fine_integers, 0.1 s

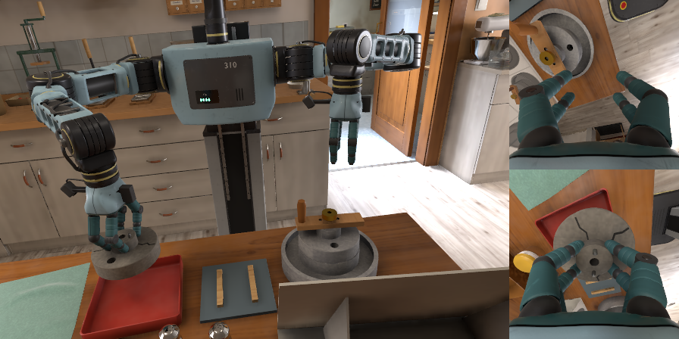R 548 -183 901, -2 0 -100, -98 18 2, 26, tips 19 -21 130, 19 22 131, -19 25 131, -19 -24 131. L 401 293 995, 2 0 -100, -95 30 -2, 60, tips 18 38 131, 19 -38 131, -19 -38 131, -19 38 131. Base. Camera 1075 114 1288, -90 -3 -43, 0 100 -7
54846,-18264,90083,20051,-23983,-158,2619,1851,-2061,13046,1857,2178,13097,-1857,2490,13056,-1857,-2378,13064,40057,29326,99524,-18458,25234,-241,5989,1824,3812,13083,1857,-3797,13125,-1857,-3822,13112,-1857,3792,13104,0,0,0

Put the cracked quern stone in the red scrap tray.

57012,-16868,86946,20157,-24113,14,1117,1735,244,12134,2157,-1822,10700,-1557,-1508,10856,-1557,1922,10264,33732,32353,99627,-19809,24417,-57,5995,1820,3814,13079,1857,-3847,13100,-1857,-3817,13117,-1857,3788,13110,-1,-8,-2
